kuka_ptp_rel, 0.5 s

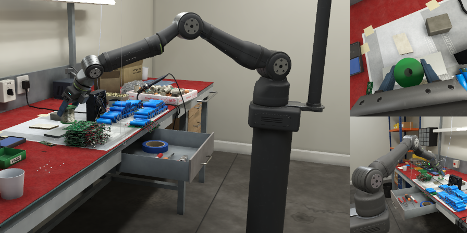R joints -35 72 36 150 -48 56, 772 421 192, 57 -6 -82, -10 -100 0, 63. Camera -108 1798 568, 29 -93 -24, -95 -30 2

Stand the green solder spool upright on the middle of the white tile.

PTP_REL {A1 -0.01, A2 0.50, A3 -0.12, A4 -0.18, A5 0.32, A6 0.27}
GRIP(53.1)
